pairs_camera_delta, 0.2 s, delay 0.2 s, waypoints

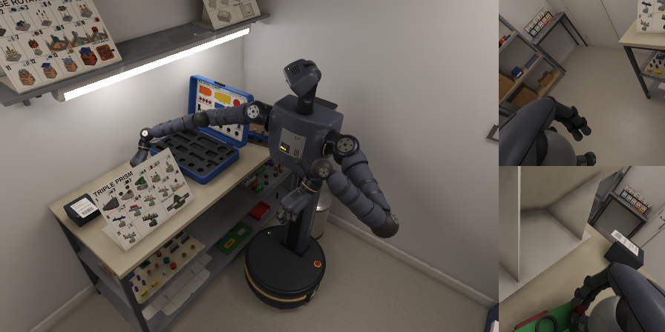R -565 52 1688, 3 86 51, -40 48 -78, 5, tips 14 37 124, 24 55 124, 7 59 124, -10 43 56, -22 42 51. L 140 185 1138, -2 77 64, 86 -31 40, 21, tips 15 -29 125, 24 -65 125, 7 -65 125, -10 -41 66, -21 -39 60. Base. Camera 1192, 2 -77 -64

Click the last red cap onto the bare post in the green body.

R: position x=+1 y=+7 z=+6 rotation rx=+0.3 ry=+0.0 rz=-0.2 grip=-5 thumb thumb_x=+4 thumb_y=+19 thumb_z=-8 index index_x=-3 index_y=-8 index_z=-3 middle middle_x=-2 middle_y=-12 middle_z=-6 ring ring_x=+1 ring_y=-1 ring_z=+1 little little_x=+0 little_y=+0 little_z=+0 | L: position x=-1 y=+0 z=+0 rotation rx=+0.0 ry=-0.2 rz=-0.2 grip=+1 thumb thumb_x=+0 thumb_y=+0 thumb_z=+0 index index_x=+0 index_y=+0 index_z=-1 middle middle_x=+0 middle_y=+0 middle_z=+0 little little_x=-1 little_y=+0 little_z=-1 | base forward=+0 left=+0 turn_left=+0.0
